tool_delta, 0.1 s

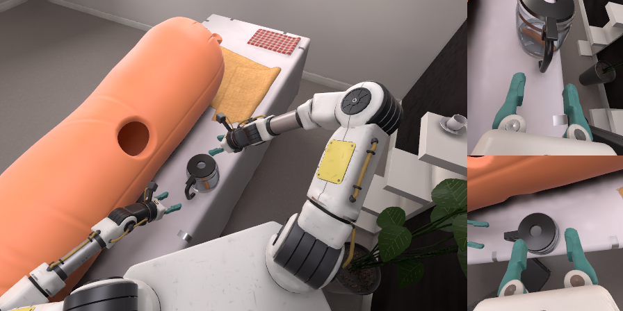R -59 656 493, -65 71 28, 39 0 92, 55. L -224 771 329, 49 64 59, 77 0 -64, 55. Camera 899, 0 82 57, 100 0 0

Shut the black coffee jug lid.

done
